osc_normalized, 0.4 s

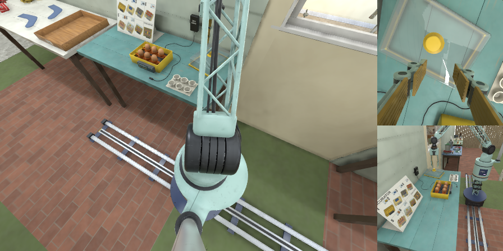R 406 -767 170, 1 1 -100, -15 99 1, 60. Base. Camera 13 153 736, 24 -43 -87, -87 -50 0

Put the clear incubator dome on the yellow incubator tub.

[-0.216, -0.155, -0.061, 0.001, 0.002, 0.166, 0.32, 0.000, 0.000, 0.000]
